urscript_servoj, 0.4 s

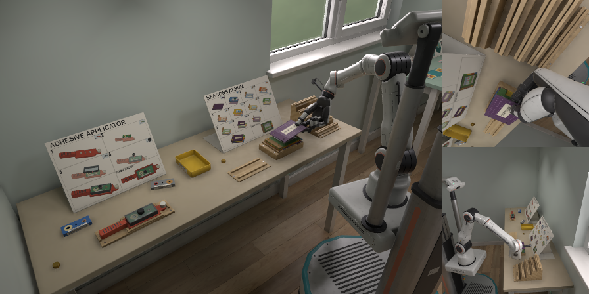R joints 8 18 105 9 90 33, 544 139 99, -16 95 -27, -1 -28 -96, 0, tips 17 57 176, 30 74 178, 6 76 177, -14 61 79, -31 59 72. Torso joints 378. Base. Camera -716 944 924, 80 -25 -54, -32 -95 -4
servoj([0.1396, 0.3072, 1.8377, 0.1587, 1.5731, 0.5700])
rq_move(255)
set_thumb([0.017, 0.057, 0.176])
set_index([0.030, 0.074, 0.178])
set_middle([0.006, 0.076, 0.177])
set_ring([-0.014, 0.061, 0.079])
set_little([-0.031, 0.059, 0.072])
set_torso([0.378])
set_base([0.000, 0.000, 0.0000])

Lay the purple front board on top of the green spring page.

servoj([0.0829, 0.2700, 1.8820, 0.2016, 1.5216, 0.6211])
set_thumb([0.027, 0.096, 0.158])
set_index([0.028, 0.052, 0.169])
set_middle([0.007, 0.058, 0.168])
set_ring([-0.015, 0.060, 0.080])
